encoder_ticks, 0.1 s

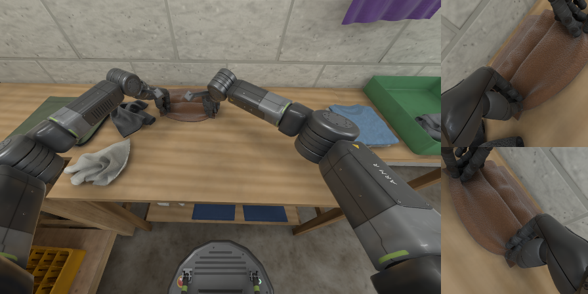R joints 84 4 -79 57 -128 57 -145, 672 50 798, 2 1 -100, 93 38 2, 0, tips 16 36 126, 23 51 126, 4 51 126, -13 47 122, -28 49 109. L joints 78 37 -67 67 68 -55 4, 684 237 798, 2 -1 -100, -92 38 -2, 0, tips 16 -39 125, 21 -53 126, 4 -51 125, -12 -47 122, -28 -49 109. Torso joints 198. Base. Head 0 46. Camera 142 1 1273, 59 0 -81, 0 -100 0
3006,2097,1144,2692,595,2698,399,0,16,36,126,23,51,126,4,51,126,-13,47,122,-28,49,109,2931,2471,1286,2809,2827,1427,2097,0,16,-39,125,21,-53,126,4,-51,125,-12,-47,122,-28,-49,109,198,0,0,2048,2049,2569

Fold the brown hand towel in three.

3004,2094,1143,2684,595,2693,397,0,19,69,111,19,34,118,5,42,122,-13,47,122,-28,49,109,2929,2468,1285,2803,2826,1430,2095,0,18,-70,110,19,-34,118,5,-43,121,-12,-47,122,-28,-49,109,198,0,0,2048,2047,2569
